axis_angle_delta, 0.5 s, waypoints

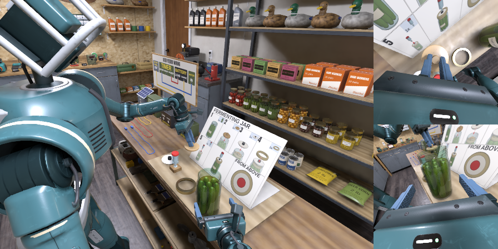R 449 -117 126, 11 98 -17, 99 -11 0, 110. L 479 223 163, 29 -19 -94, -55 -83 -1, 19. Camera 214 -573 663, 26 86 -44, 96 -29 1

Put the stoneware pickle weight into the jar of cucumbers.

right position: 0.0 0.0 0.0
left position: 0.0 -19.0 5.9; rotation: -0.01 -0.01 -1.00 17.0; gripper: 0.0
